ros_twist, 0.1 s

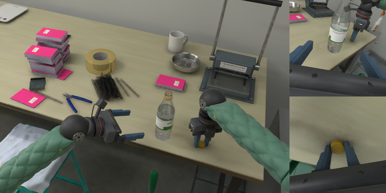R 898 -215 14, 0 0 -100, 53 -85 0, 30. L 802 28 114, 67 -70 -26, -72 -69 0, 110. Camera 101 -204 854, 74 21 -64, 32 -95 6

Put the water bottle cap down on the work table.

right_twist: {linear: {x: 0.000, y: -0.001, z: 0.000}, angular: {x: 0.00, y: 0.00, z: 0.00}}
right_gripper: {position: 0.000}
left_twist: {linear: {x: 0.000, y: -0.001, z: 0.000}, angular: {x: 0.00, y: 0.00, z: 0.00}}
left_gripper: {position: 0.110}
